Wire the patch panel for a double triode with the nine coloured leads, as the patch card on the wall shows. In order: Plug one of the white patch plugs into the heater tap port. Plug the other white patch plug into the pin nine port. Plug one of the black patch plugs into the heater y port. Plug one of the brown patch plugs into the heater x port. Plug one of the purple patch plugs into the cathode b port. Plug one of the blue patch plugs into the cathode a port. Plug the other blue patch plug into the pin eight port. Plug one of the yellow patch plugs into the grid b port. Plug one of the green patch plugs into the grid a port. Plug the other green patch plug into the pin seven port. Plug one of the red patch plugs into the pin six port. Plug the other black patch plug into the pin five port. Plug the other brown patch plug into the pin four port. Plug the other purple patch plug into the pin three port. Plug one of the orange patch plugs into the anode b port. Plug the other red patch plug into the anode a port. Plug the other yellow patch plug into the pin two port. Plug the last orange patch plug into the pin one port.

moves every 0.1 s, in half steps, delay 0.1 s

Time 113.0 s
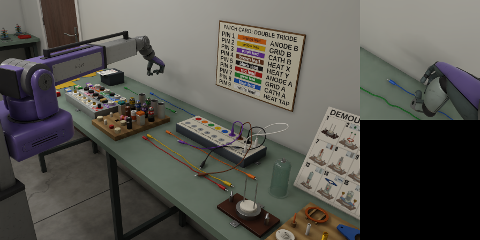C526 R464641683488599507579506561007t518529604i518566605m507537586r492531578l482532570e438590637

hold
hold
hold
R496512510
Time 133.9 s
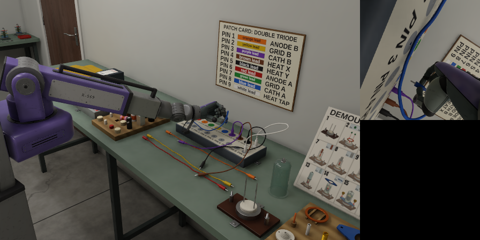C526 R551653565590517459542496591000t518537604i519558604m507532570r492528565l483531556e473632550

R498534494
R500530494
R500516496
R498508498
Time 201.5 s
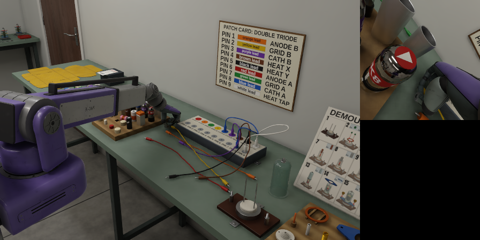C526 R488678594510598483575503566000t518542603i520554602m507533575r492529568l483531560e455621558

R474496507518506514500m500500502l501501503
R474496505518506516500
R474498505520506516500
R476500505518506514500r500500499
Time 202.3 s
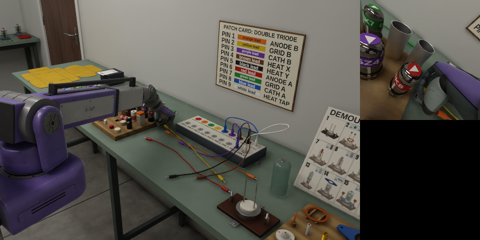C526 R478678598493600503579504561000t518542603i520554602m507533577r492530570l483531562e452621554

hold
hold
hold
R500500496
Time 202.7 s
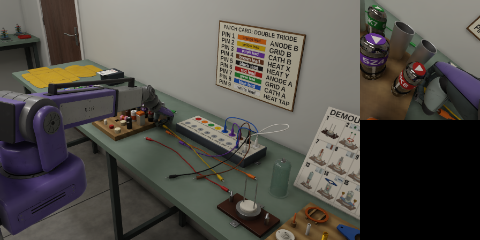C526 R477678598493600503579503561000t518542603i520554602m507533578r492530570l483531562e452621554

Rr500500499
R500500498t500501500i500499500r500500499l500500501
Rt500499500i500501500r500500499l500500499
Rr500500499l501500500
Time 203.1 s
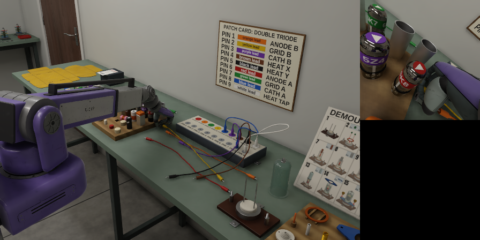C526 R477678598493600503579503561000t518542603i520554602m507533578r492530570l483531562e452621554

Rt500498500r499500500l501500500
Rt500498500i500502500r500500501l500500501
Rt500496500i499503501r500500501
Rt500493501i499507502m500501503r500500502l500500502
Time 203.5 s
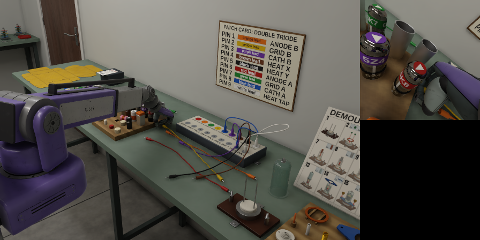C526 R477679598493600503579503561000t518541603i520555602m507533578r492530570l483531562e452621554

Rt500489502i498510502r500501503l500501504
Ri499508502m500501503r500500505l499501504
Rm499501503r499500504l499501504
Rt500498500m499501503r499501504l500501505
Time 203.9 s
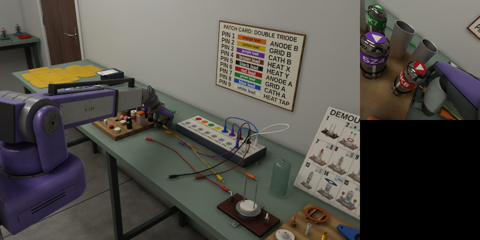C526 R477679598493600503579503561003t518531604i518564604m507534581r492531574l482532565e452621554

R500496496i500502501m500501503
R502482494i499502501m500501503l500500503
R504464492502500502500m500501503
R510440482504500502500
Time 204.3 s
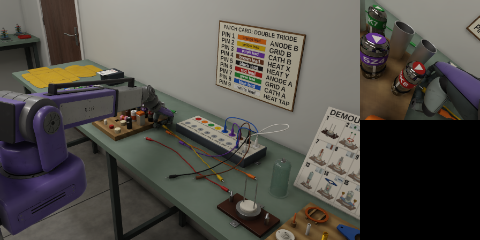C526 R477677597493600503579503561007t518529604i518567605m507535584r491532578l482532569e452620553

R519426468508500502500m500501502
R533434449508502502500i500499500
R545454439506504504500
R541486445500506506500
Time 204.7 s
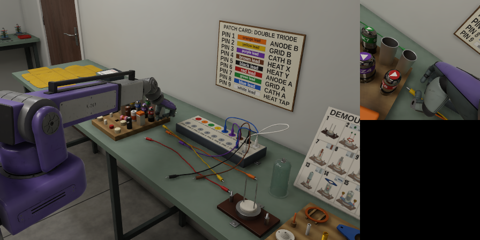C526 R481665592492599507579502561008t518529604i518567606m506536587r491532578l482532570e455610546

R531508459498504506500
R517512476
hold
hold
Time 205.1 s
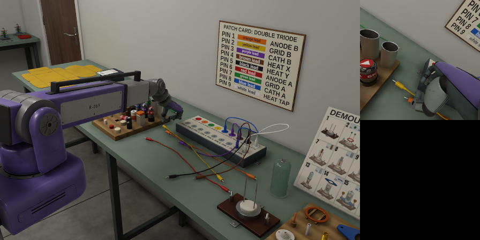C526 R487665584488599507581505559007t518529604i518566606m507536587r491532578l482532570e461609539

hold
R492500510500504500500
R482502522500506500500
R469508535500512500500
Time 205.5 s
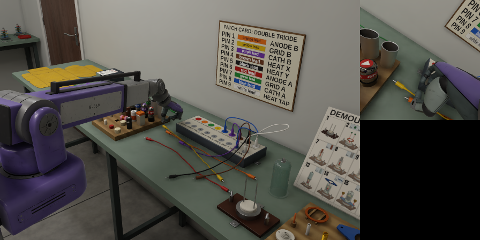C526 R487665585489599507582505557007t518529604i518566606m507536587r491532578l482532570e460610540

R465512541502516500500
R473520531500514500500
R486524516500508500500
R496518504500504500500
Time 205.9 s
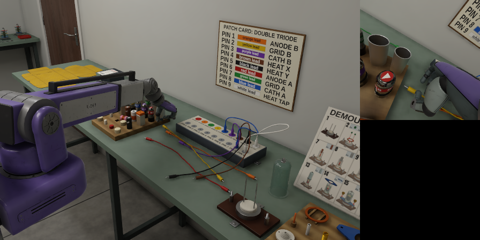C526 R481668592489599508587505550007t518529604i518566606m507536587r491532578l482532570e454612548

hold
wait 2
R500500498
R500504498
R500508498
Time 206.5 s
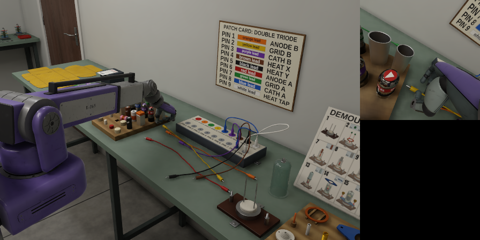C526 R480670592490599508587505549007t518529604i518566606m507536587r491532578l482532570e453614549

R500510496
R500510496
R500510498
R500510498
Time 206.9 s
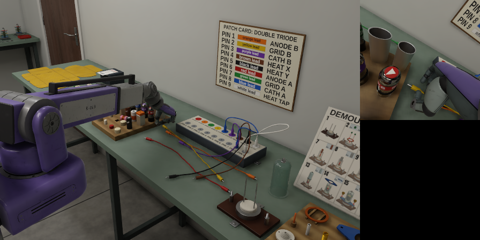C526 R480673592490599508587505549007t518529604i518566606m507536587r491532578l482532570e453616549

R500510498
R502510498
R502508498
R500508498
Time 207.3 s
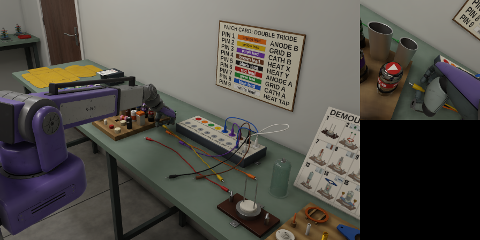C526 R480675592490599508587505549007t518529604i518566606m507536587r491532578l482532570e453618549

R500510496
R500510498
R500510498
R500508498
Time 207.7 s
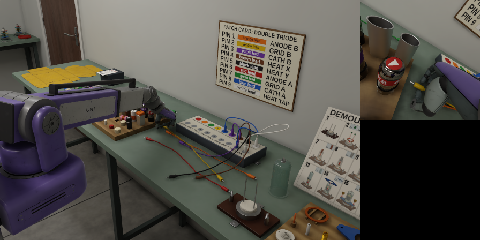C526 R480677592490599508587505549007t518529604i518566606m507536587r491532578l482532570e453620549

hold
hold
R498504500t500501500i500499500
R498506502t500503499i500497499m500500499r500499499l501500500
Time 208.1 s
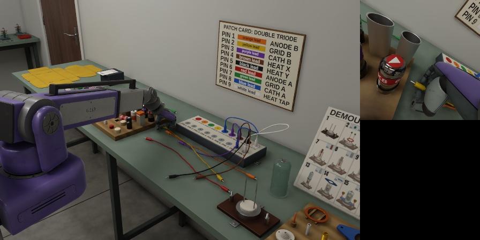C526 R480678592490599509587505549007t518529604i518566605m507536587r491532578l482532570e453621549

Rt500505498i501495498m500498496r500499496l501500497
R498504500t500506498i501495499l502499496
Rt500505498m500498496r500499496
Rt500504499i500497500m500498496r500499496l502500496
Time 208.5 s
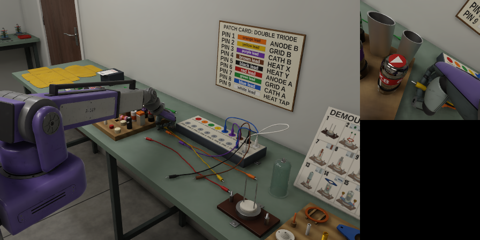C526 R480679593490599509587505549000t518534603i519560602m507534583r491531575l482531567e453622549

Rt500503499m500498496r500499496l501500496
Rt500503499i500497499m500499496r500499496
Rt501504499i501496499m500499496r500499496l501499496
Rm500499496r500499496l501500496
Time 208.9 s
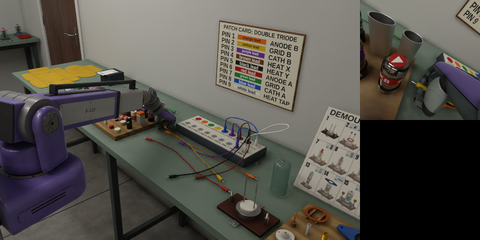C526 R480679593490599509587505549000t518537602i519559602m507533579r491530572l483531562e453622549

R500498498t501504499i501495499m500499496r500499496
R500496498t500504499m500499496r500499496l500500498
R500494498m500500496r500500496l500500498
R500490498r500500496
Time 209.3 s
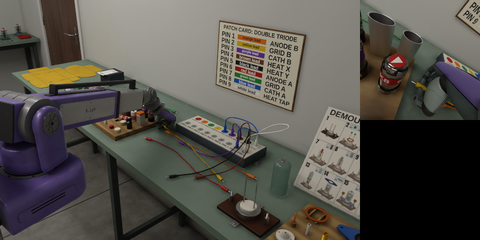C526 R480679593490599508587505549000t518537603i519559603m507532574r492528568l483531558e453622549

R500482498t500505498i501494497m500501498
R500476498m500501498r500500497
R500472498
R500470498
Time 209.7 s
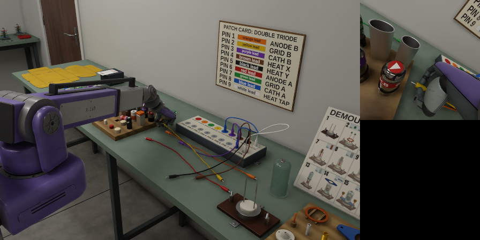C526 R480676593490599508587505549000t517537604i519558604m507532571r492528565l483531556e453619549

R500474498
R500480498
R500488498
hold
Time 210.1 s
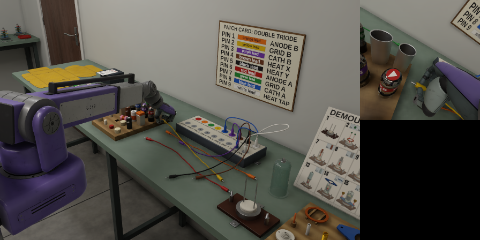C526 R480671593490599508587505549000t517537604i519558604m507533570r492528565l483531556e453615549

hold
hold
R506482496502500500500
R514464494504502498500
R528444491506504496500
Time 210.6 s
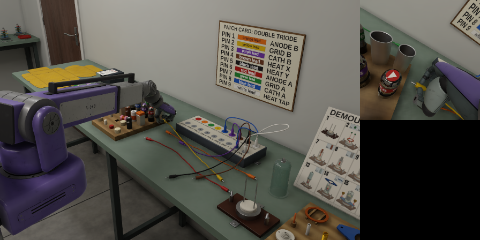C526 R480670593490599509587505549000t517537604i519558604m507533570r492528565l483531556e453614549

R540434487508506496500
R548430485508508496500
R548430487510508496500t501506497
R550430487510508494500
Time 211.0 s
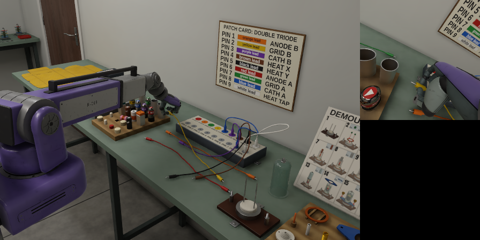C526 R488658591492599514589501546000t517537604i519558604m507533570r492528565l483531556e457605546

R550432485508508494500
R552432485506504490500
R554434485504496482500
R552438483501484470500
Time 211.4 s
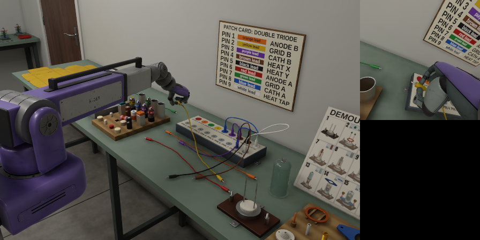C526 R498644589497598520591494541000t517537604i519558604m507533570r492528565l483531556e463596542

R552442481495476460500
R548450481489474454500
R546460481485474452500
R544470481483474450500
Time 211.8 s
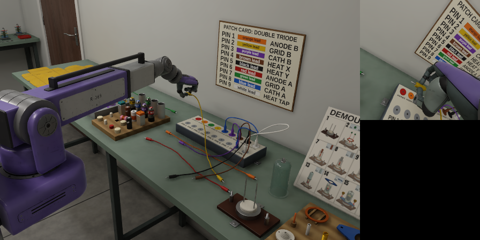C526 R510633586519597518580474554000t517537604i519558604m507533570r492528565l483531556e467591538

R542478479479476450500
R543486477475480451500
R543492477473482451500
R543498477471484451500
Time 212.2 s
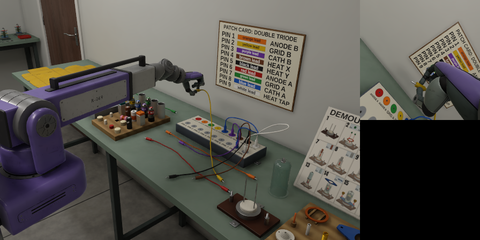C526 R519628582549587510557460571000t518537604i519558604m507533570r492528565l483531556e468593534

R541506477469486453500
R543512477467488453500
R543518477465490453500t501505497i500496498
R542528479465492455500t501503498i500497499m500500501r500501499l501500502
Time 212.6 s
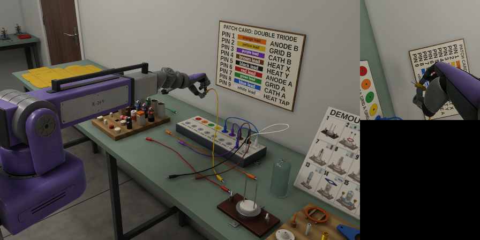C526 R529628578574567500535461585000t518537604i519558604m507533570r492528565l483531556e470600531

R540540483463494455500i500498499m500500504r500501501l500500504
R538552487461496457500m500500505r500501502l500500505
R534562491459496459500t500503499m500501505r500501502l500500505
R530572493461496465500m500501504r500500502l501500504
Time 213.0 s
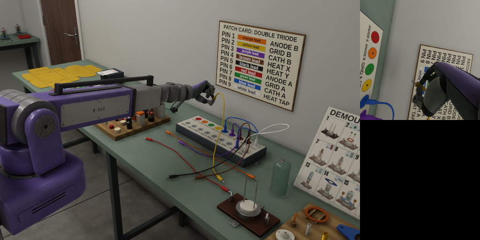C526 R538635574591539490521476595000t519537604i519559604m507533573r492529567l483531559e473613532

R524576495467498471500
R516568496478500484500
R508552496488500496500
R502528496t500503498i501496498
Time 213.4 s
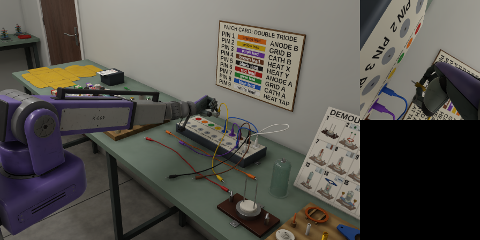C526 R543649573597517485516494598000t518537604i519559604m507533577r492529570l483531561e477630534

hold
Rm500500499r500500498
hold
hold
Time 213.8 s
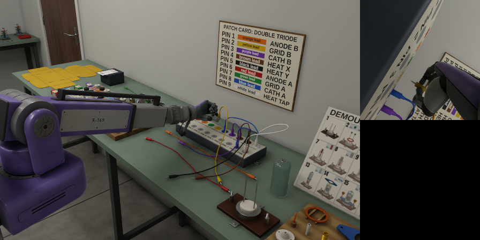C526 R544653573597517485516496599000t518537604i519559604m507533577r492529570l483531561e477633534

hold
hold
hold
hold
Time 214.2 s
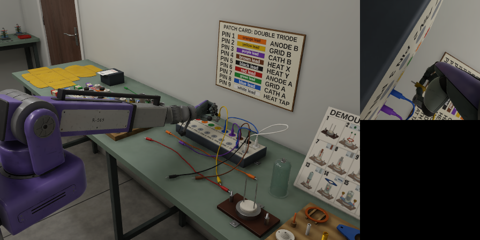C526 R544653573597518485516496599000t518536604i519559604m507533576r492529569l483531561e477633534

Rt500505498i500496498m500499499r499500497l500501500
Rm500499497r500500496l500500499
Ri501495497l501500498
Rt500505497m500500497r500500496
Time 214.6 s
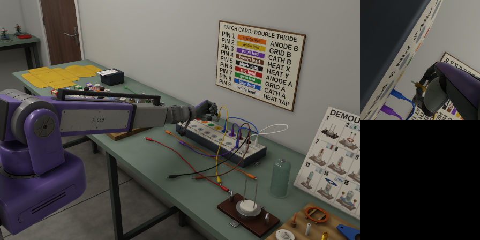C526 R544653573597518485516496599000t518537604i519559604m507533575r492530568l483531560e477633534

Rm500500498r500500496l501500499
hold
hold
R500516496
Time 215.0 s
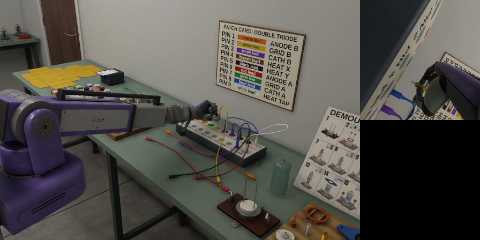C526 R544653573597518485516496599000t518537604i519558604m507533572r492529565l483531558e477633534

R500532496
R502532496
R502520496
R500512496
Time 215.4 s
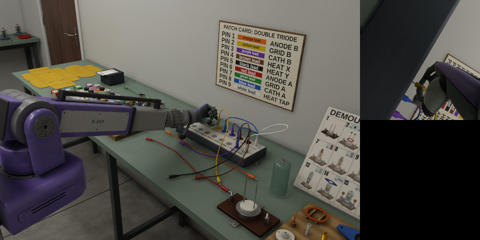C526 R544658573597518485516496599000t518537604i519558604m507533572r492529565l483531558e477637534

R500508498
R500504498
R500504498
hold
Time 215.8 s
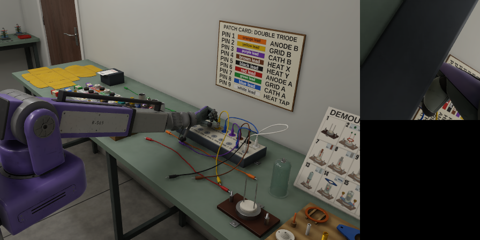C526 R544660573597518485516496599000t518537604i519558604m507533572r492529565l483531558e478639534

Rt501506497m500500499l501500500
Ri501494497m500500498
Rt501507496i501493496
Rt501508496r499500498
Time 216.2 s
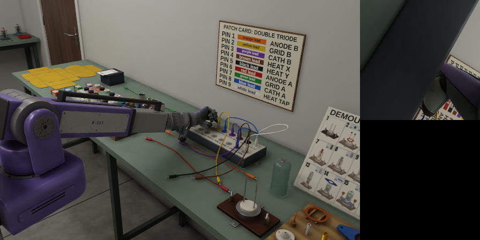C526 R544661573597518485516497599000t518537604i519558604m507533571r492529565l483531557e478639534

Ri501492495
Rt501509496
Rt502516490i503486490m500500502r500500499l500500502
R498500498t503525481i505479482
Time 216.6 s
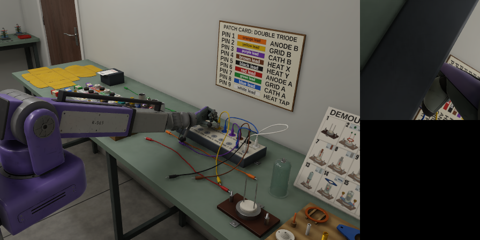C526 R544661573597518485516497599000t518537604i519558603m507533570r492529565l483531557e478639534

R496500498t505528476i507476478m500500501l500500501
Rt505528475m500500499
R498502498t505528475r499500498l501501500
R498506500502500500500l501501499
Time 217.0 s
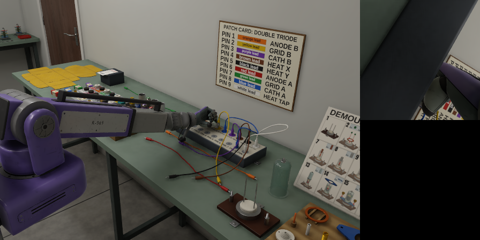C526 R544661572597519485516497599000t518538604i519557602m507533571r492529565l482530558e477639534

R498508500502500504500m500500499
R498510500502500506500
R500510500502500506500
R500510500502500506500
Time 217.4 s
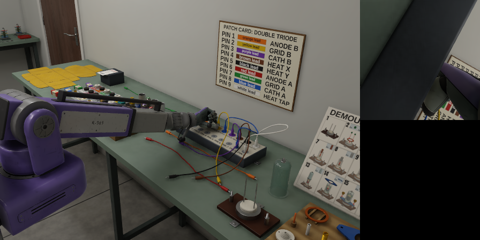C526 R543662572596522485516497599000t517539604i519557603m507533570r492529564l482531557e477639534

R500510500502500506500
R500514498
R500514498
R500516500500500502500
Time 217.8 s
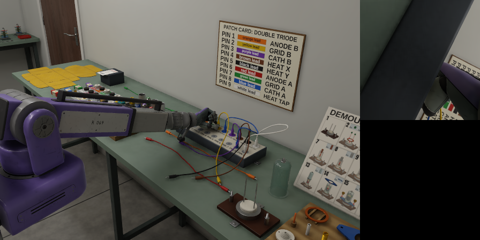C526 R543663572596525485516497599000t516539604i519557603m507533570r492529564l482531557e478639534

R502516500
hold
hold
R502504498t505522482i505480484r500500499
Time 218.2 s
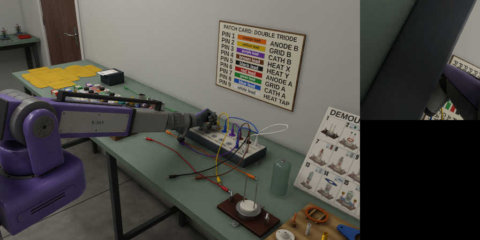C526 R543665573595527485516497599000t515539604i519557603m507533570r492529564l482531557e478639534

R502502498t502508495i502492496l501500500
Rt500499500i500501500r499500500l499500500
R502502498r499500500l500500501
R502502498t500499500i499501500r499500500l501500500
